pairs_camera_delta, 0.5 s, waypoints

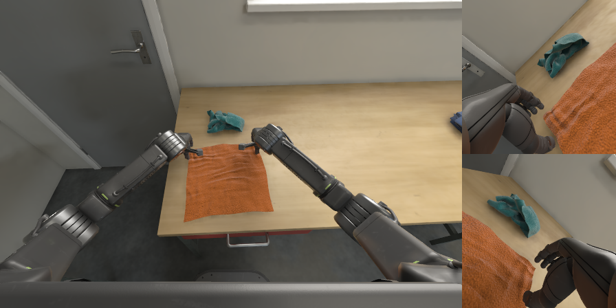R 95 -33 752, 0 52 86, -3 -86 52, 47, tips 11 9 103, 19 69 106, 3 68 106, -11 68 103, -23 69 92. L -160 -13 738, 0 52 86, 2 86 -52, 46, tips 11 -9 104, 19 -68 108, 3 -68 106, -11 -69 102, -24 -70 92. Base. Head 0 54. Camera 1449, 0 -58 -82

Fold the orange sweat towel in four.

R: position x=-4 y=-5 z=+10 rotation rx=-2.5 ry=+0.0 rz=+0.0 grip=-1 thumb thumb_x=+1 thumb_y=+1 thumb_z=+1 index index_x=-2 index_y=-1 index_z=-1 middle middle_x=+0 middle_y=+1 middle_z=+0 ring ring_x=+0 ring_y=+1 ring_z=+0 little little_x=+0 little_y=+1 little_z=+0 | L: position x=+1 y=+0 z=+6 rotation rx=-2.4 ry=+0.0 rz=+0.0 thumb thumb_x=+1 thumb_y=-1 thumb_z=+1 index index_x=-1 index_y=-1 index_z=-2 middle middle_x=+0 middle_y=+0 middle_z=+0 ring ring_x=+0 ring_y=+0 ring_z=+0 little little_x=+0 little_y=-1 little_z=+0 | base forward=+0 left=+0 turn_left=+0.0
